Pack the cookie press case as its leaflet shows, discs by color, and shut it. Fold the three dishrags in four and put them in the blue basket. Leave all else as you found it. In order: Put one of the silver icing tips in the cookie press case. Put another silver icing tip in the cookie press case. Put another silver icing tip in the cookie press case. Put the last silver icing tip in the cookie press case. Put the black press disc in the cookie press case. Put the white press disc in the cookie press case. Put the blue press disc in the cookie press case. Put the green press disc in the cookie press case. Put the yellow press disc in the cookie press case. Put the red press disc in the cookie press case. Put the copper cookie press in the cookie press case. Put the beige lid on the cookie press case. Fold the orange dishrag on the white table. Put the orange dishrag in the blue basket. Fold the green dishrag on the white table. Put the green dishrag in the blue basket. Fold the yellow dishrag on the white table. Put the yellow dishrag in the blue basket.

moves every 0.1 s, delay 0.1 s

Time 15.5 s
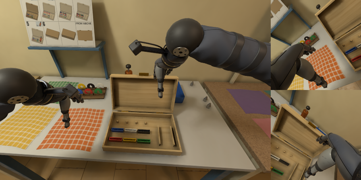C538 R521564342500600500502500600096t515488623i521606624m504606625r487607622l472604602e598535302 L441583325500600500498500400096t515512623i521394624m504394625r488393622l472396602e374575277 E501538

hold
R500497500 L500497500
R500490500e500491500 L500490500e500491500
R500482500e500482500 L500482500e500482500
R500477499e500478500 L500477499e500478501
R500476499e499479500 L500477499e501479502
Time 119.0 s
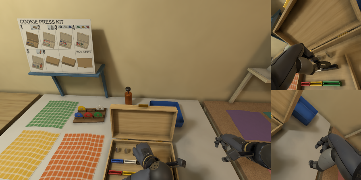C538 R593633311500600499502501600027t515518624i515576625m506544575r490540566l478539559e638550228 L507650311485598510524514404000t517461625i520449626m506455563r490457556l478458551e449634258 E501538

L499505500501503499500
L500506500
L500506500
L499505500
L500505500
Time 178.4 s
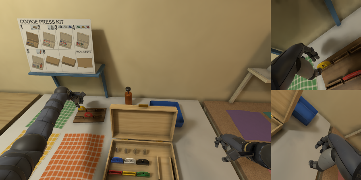C538 R594633310500600499502501600027t515518624i515576625m506544575r490540566l478539559e638550228 L398651400495600499505500400027t515475624i523432626m507432625r490460566l479461560e410599298 E501538

L500509500
L501508500
L500508500
L500505500
L500504500
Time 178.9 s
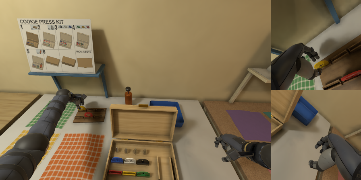C538 R594633310500600499502501600027t515518624i515576625m506544575r490540566l478539559e638550228 L398655400495600499505500400027t515475624i523432626m507432625r490460566l479461560e411599298 E501538

hold
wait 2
Lt500495500i500506499m500505500
hold
Li500506500m500505500
Lt500496500i500504500m500505500
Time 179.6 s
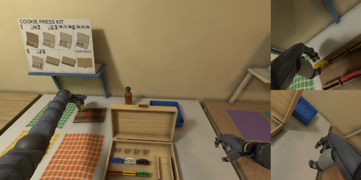C538 R594633310500600499502501600027t515518624i515576625m506544575r490540566l478539559e638550228 L398655401495600500505500400019t515470624i523437625m507437625r490460566l479461560e411599298 E501538

Li500504500m500505500
Lt500496500i500505500m500505500
Lt500496500i500505500m500505500
Lt500496500i500505500m500505500
Lt500496500i500505500m500505500
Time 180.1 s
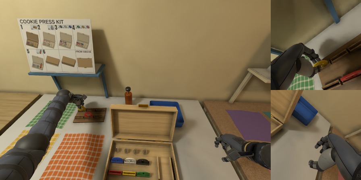C538 R594633310500600499502501600027t515518624i515576625m506544575r490540566l478539559e638550228 L398655401494600499505500400006t515465624i523444625m507444625r490460566l479461560e411599298 E501538

Lt500496500i500505500m500505500
Lt500496500
Lt500496499i500502499m499502499
Lt501489496i499504498m499504497r500500497l500499498
Lt502483493i498507496m499507495l501500497
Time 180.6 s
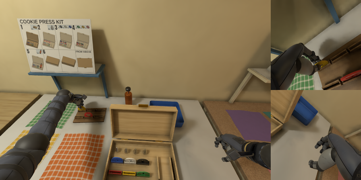C538 R594633311500600499502501600027t515518624i515576625m506544575r490540566l478539559e638550228 L398655401494600500505500400000t515463625i524448626m506448626r490460566l479461559e411599298 E501538

Lm499508495r500500497l501500497
Lt502484494i498509497m499509496r500500497l501500498
Lr500500497l500500498
Lr500500497l500500498
Lr500500497l500500498
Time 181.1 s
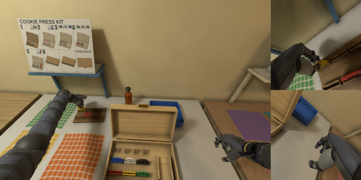C538 R594633311500600499502501600027t515518624i515576625m506544575r490540566l478539559e638550228 L398655401494600500505500400000t515462624i524449626m506449625r490460561l479461555e411599298 E501538

hold
Lt502483494r500499497l500499498
hold
hold
L500494500r500499499l500499499
L500488500
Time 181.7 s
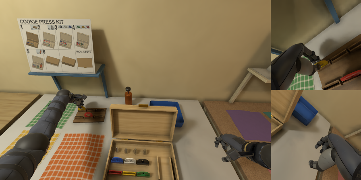C538 R594633310500600499502501600027t515518624i515576625m506544575r490540566l478539559e638550228 L398655401495600499505500400000t515462624i524449626m506449625r490459557l479460552e411599298 E501538

L500481499
L500475498r499499499l500499499
L500469497
L502467494
L508472485500501500500
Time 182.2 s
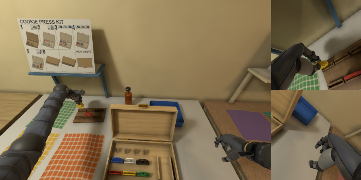C538 R594633310500600499502501600027t515518624i515576625m506544575r490540566l478539559e638550228 L398642400494600500505500400000t515462624i524449626m506449625r490458556l478458551e407599296 E501538

L513481476
L517490470500501500500
L519497468501501499500
L520500468500502499500
L519500468500502500500
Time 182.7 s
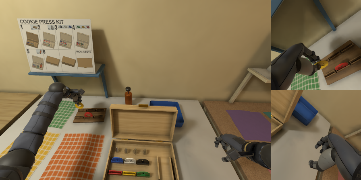C538 R594633311500600499502501600027t515518624i515576625m506544575r490540566l478539559e638550228 L407634385494600502503502400000t515462624i524449626m506449625r490458556l478458551e400608283 E501538

L520501468
L519501467500501499500e491510475
L519500468500502499500e491508476
L520500468
L519501468500501500500
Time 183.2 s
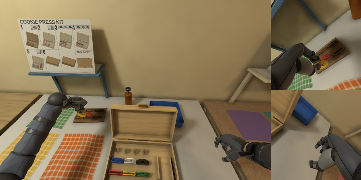C538 R594633311500600499502501600027t515518624i515576625m506544575r490540566l478539559e638550229 L417635368494600503500503400000t515462624i524449626m506449625r490458556l478458551e396615269 E501538

L519500468
L520500468500502500500
L521501468
L521501469501502499500
L521501470i497509496m500508496r500499500
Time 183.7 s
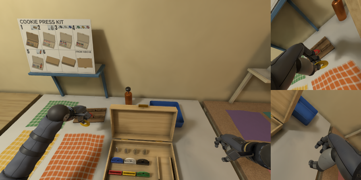C538 R594633311500600499502501600027t515518624i515576625m506544575r490540566l478539559e638550228 L429635350494600504498504400000t515462624i524449626m506449625r490458556l478458551e395619257 E501538

L521501469500501500500
L522501470500502500500
L522502470500502500500
L523502470500502500500
L523502471501501500500
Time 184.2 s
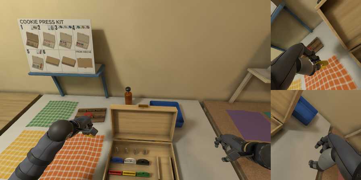C538 R594633310500600499502501600027t515518624i515576625m506544575r490540566l478539559e638550228 L439635335495600506495506400000t515462624i524449625m507449625r490457556l478458551e396622249 E501538

L523502472501501500500
L525502472500502500500
L526502472500502500500
L527503474501502500500
L528503476
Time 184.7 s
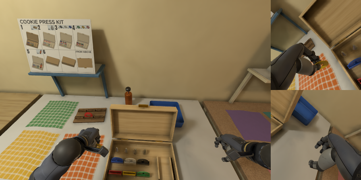C538 R594633310500600499502501600027t515518624i515576625m506544575r490540566l478539559e638550228 L454636317495600508492508401000t515462624i524449625m507449625r490457556l478458551e403627239 E501538

L530502478500501500500
L531502480
L532502482500501500500
L534502483
L535502485
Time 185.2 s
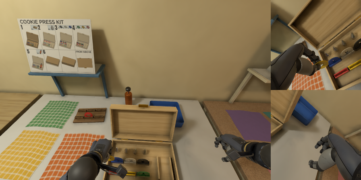C538 R594633310500600499502501600027t515518624i515576625m506544575r490540566l478539559e638550228 L471638306495599509490509401000t515462624i524449625m507449625r490457556l478458551e416633237 E501538

L534502487500501500500e528509503
L534505487e524507501
L531509488e521505497
L521516492
L510521496
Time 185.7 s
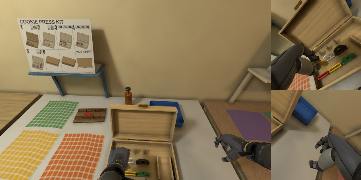C538 R593633310500600499502501600027t515518624i515576625m506544575r490540566l478539559e638550228 L489641299495599509489509401000t515462624i524449625m507449625r490457556l478458551e428636236 E501538

L503520498
L500515499
hold
L500502500
hold
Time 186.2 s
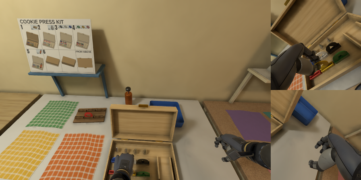C538 R594633311500600499502501600027t515518624i515576625m506544575r490540566l478539559e638550228 L491648298495599509489509401000t515462624i524449625m507449625r490457556l478458551e426636233 E501538

hold
hold
L499500501i498508497
L500501501500499500500
L500502501500498500500
L500503501501497500500
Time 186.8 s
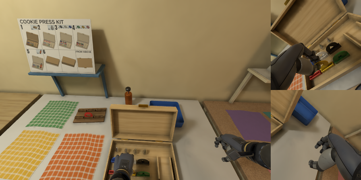C538 R594633310500600499502501600027t515518624i515576625m506544575r490540566l478539559e638550228 L491649299495599509490509401000t515462624i524449626m507449626r490457556l478458551e427636233 E501538

L499504502501497500500
L500505501500497500500
L500505501
L500505500500499500500
L499505500
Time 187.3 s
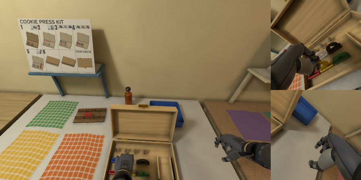C538 R593633311500600499502501600027t515518624i515576625m506544575r490540566l478539559e638550228 L491651299495599510495509401000t515462624i524449626m507449626r490457556l478458551e427636232 E501538

L500506500
L500506500
L500505500
L500505500
L500505500
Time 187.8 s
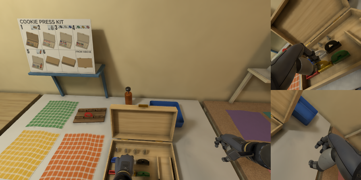C538 R594633311500600499502501600027t515518624i515576625m506544575r490540566l478539559e638550228 L491654299495599510495509401000t515462624i524449626m507449626r490457556l478458551e426636231 E501538

L499504500
L499503500
L500503500
hold
L500501500
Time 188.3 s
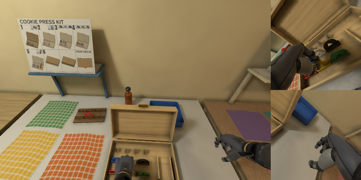C538 R594633311500600499502501600027t515518624i515576625m506544575r490540566l478539559e638550228 L491656300495599510495509401000t515462624i524449626m507449625r490457556l478458551e426636231 E501538

Lt503483493
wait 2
Lt501491497i499504498m499504498
Lt499500500i500501500m500501500
Lt500501500i500498500m500498500
Lt500502500i500497500m500497500
Lt500503500i500496500m500496500
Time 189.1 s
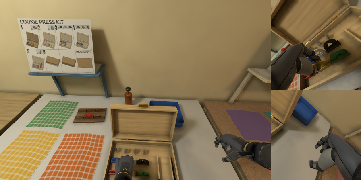C538 R593633311500600499502501600027t515518624i515576625m506544575r490540566l478539559e638550228 L491657300495599510495509401002t515464624i524447626m507447626r490457556l478458551e426636231 E501538

Lt500508500i500490500m500490500r500501502l500501501
Lt500512500i500486500m500486500r500500504l501502505
Lt500508500r500501503l500501503
Li500494500m499494500r500502506l501501506
Lr500502505l501501504
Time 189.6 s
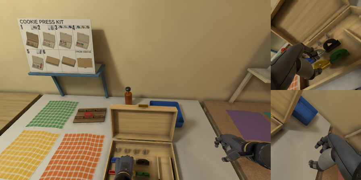C538 R593633311500600499502501600027t515518624i515576625m506544575r490540566l478539559e638550228 L491657300495599510495509401027t515474624i524432626m507432626r490459561l478460555e426636230 E501538

Lr500501505
Lr500500502l500500502
Lr500500502l500500501
hold
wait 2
L500494500
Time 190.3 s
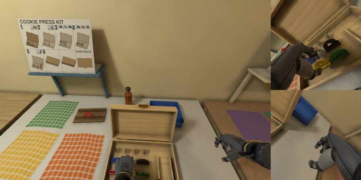C538 R594633311500600499502501600027t515518624i515576625m506544575r490540566l478539559e638550228 L491657300495599510495509401028t515475624i524432626m506432626r490460566l479461559e426636230 E501538

L500486500e503501506
L500479500e506502508
L498475501e508502509
L488474507
L478476513499499500500
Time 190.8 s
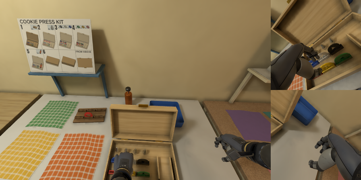C538 R593633311500600499502501600027t515518624i515576625m506544575r490540566l478539559e637550228 L489645301495599510495510401028t515475624i524432626m506432626r490460566l479461559e428636235 E501538

L470484517
L466491520498499500500
L465493521
L465494522499499500500
L466494523499499500500e475491511
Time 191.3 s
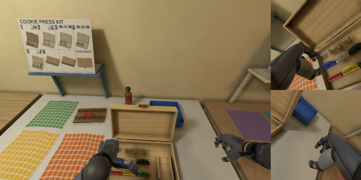C538 R594633311500600499502501600027t515518624i515576625m506544575r490540566l478539559e638550228 L471639311495600507497506400028t515475624i524432626m506432626r490460566l479461559e418634240 E501538

L466495524499499500500e476490512
L467496525499499501500
L468496526499499502500
L469497526499498503500
L471497527499498504500
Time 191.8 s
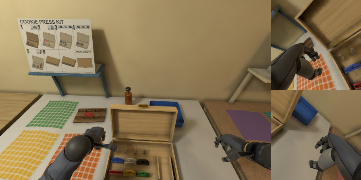C538 R594633310500600499502501600027t515518624i515576625m506544575r490540566l478539559e638550228 L453637325492600504499504400028t515475624i524432626m506432626r490460566l479461559e408629247 E501538

L472498529498498504500
L472499530498498504500
L472499530499498504500
L474499531499498504500
L476499533499498504500
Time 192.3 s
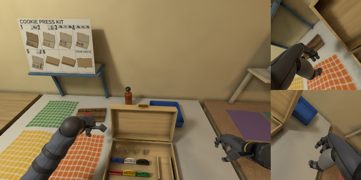C538 R594633311500600499502501600027t515518624i515576625m506544575r490540566l478539559e638550228 L437636342485599500502500400028t515475624i524432626m506432626r490460566l479461559e404624258 E501538

L477500534499498504500
L478501534
L480501535
L481501536
L483501537
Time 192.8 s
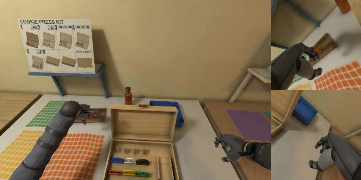C538 R594633311500600499502501600027t515518624i515576625m506544575r490540566l478539559e638550228 L425637361481598498504499400028t515475624i524432626m506432626r490460566l479461559e404619270 E501538

L485502538
L486503538
L486505537
L488509534
L492517524
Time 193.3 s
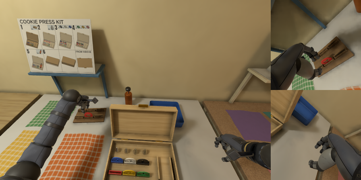C538 R594633310500600499502501600027t515518624i515576625m506544575r490540566l478539559e638550228 L417639382482598498504499400028t515475624i524432626m506432626r490460566l479461559e407612283 E501538

L496523513
L499521505
L500516501
L500509499
hold
